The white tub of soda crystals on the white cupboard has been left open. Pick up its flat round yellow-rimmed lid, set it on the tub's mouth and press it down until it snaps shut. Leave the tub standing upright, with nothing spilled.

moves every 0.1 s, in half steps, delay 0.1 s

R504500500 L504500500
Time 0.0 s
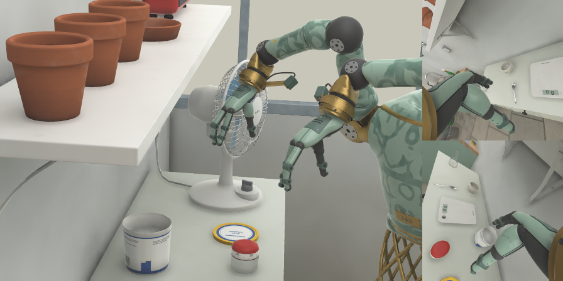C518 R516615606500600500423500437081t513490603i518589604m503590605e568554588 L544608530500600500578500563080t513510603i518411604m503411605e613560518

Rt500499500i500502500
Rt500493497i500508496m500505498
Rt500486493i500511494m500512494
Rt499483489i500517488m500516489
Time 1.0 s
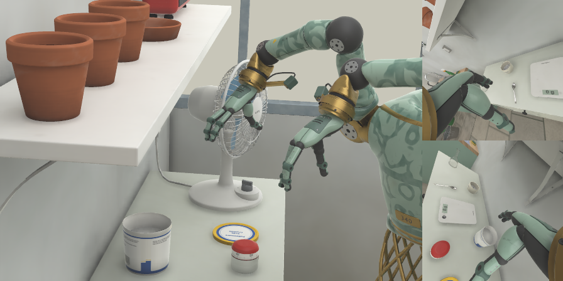C518 R516615606500600500423500437081t512469589i518610590m503610591e568554588 L544608530500600500578500563080t513510603i518411604m503411605e613560518

R508534519502500502500
R511558529504500504500
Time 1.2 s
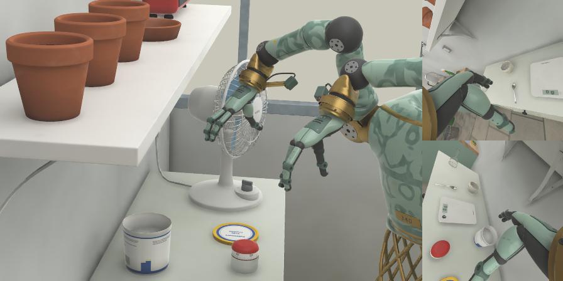C518 R516616607500600500423500437081t513469589i518610590m503610591e567554588 L544608530500600500578500563080t513510603i518411604m503411605e613560518

R512576537504500504500
R513588545504500504500
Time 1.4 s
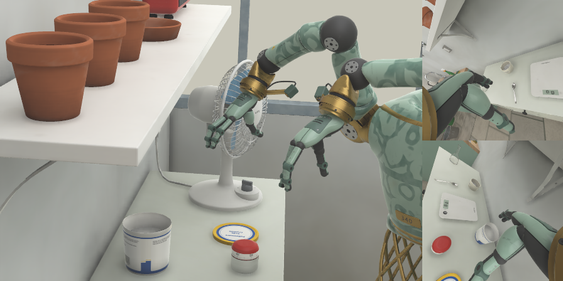C518 R517623610499600501423500437081t513469589i518610590m503610591e564554591 L544608530500600500578500563080t513510603i518411604m503411605e613560518

R514592549505500506500
R515594547507500505500
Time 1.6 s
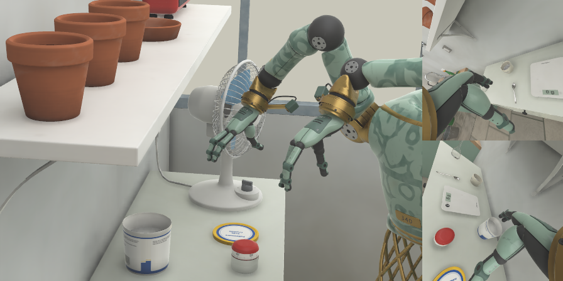C518 R518632615497600502423500437081t513469589i518610590m503610591e558555597 L544608530500600500578500563080t513510603i518411604m503411605e613560519

R517596544507500505500
R515596545507500505500
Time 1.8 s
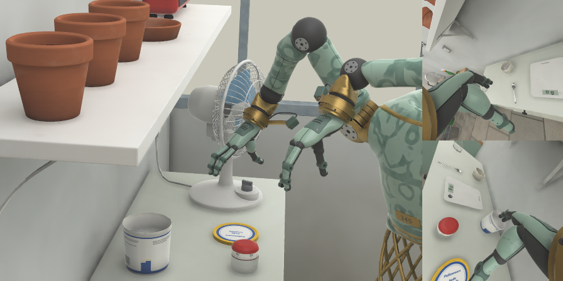C518 R519643620496600504422499437081t513469589i518610590m503610591e551558605 L544608530500600500578500563080t513510603i518411604m503411605e613560518

R515594545507500505500
R513590541506500503500
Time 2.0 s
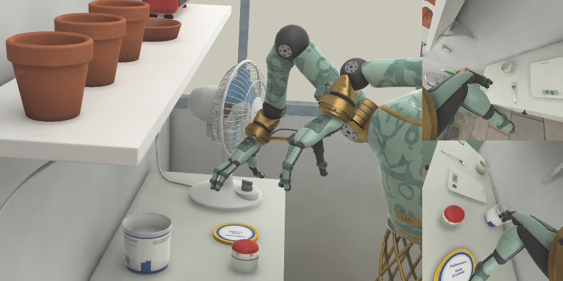C518 R520654625494600506422499437081t513469589i518610590m503610591e543564613 L544608530500600500578500563080t513510603i518411604m503411605e613560518

R512584537
R511570529504500502500
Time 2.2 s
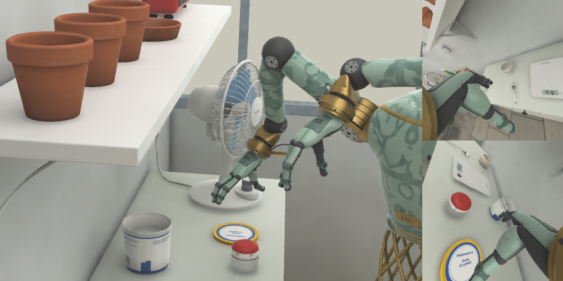C518 R521664630492599508422499437081t513469589i518610590m503610591e538573621 L544608530500600500578500563080t513510603i518411604m503411605e613560518

R508554521502500502500
R507532511
